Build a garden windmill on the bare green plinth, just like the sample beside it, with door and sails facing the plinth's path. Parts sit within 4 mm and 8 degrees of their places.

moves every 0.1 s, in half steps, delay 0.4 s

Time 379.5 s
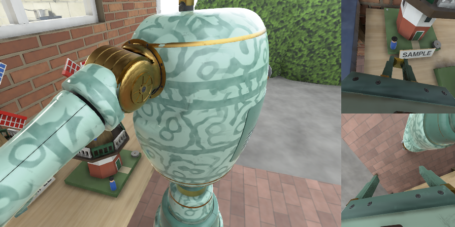C531 R533651465500600500446500416110e602573464 L369646349444573539557500582024e430561280

L503496499 B470493497
B458491496
B449490496
B443488496
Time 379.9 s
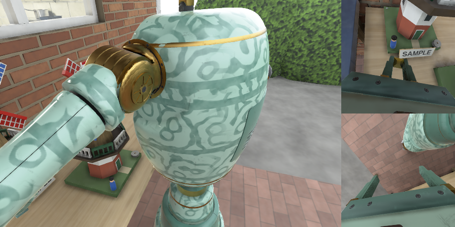C531 R534651465500600500446500416110e603573464 L371647349444573539557500582024e431561279

B441487496
B440487495
B444488495
B450489496
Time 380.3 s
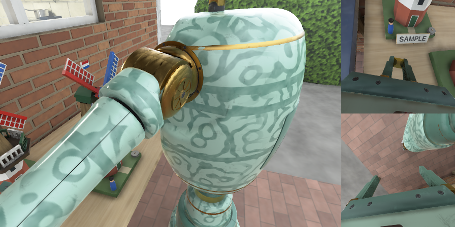C531 R555651457500600500445500416110e621573456 L389646343444573539558500582024e446561274

B459491497
B471494498
B484497499
hold
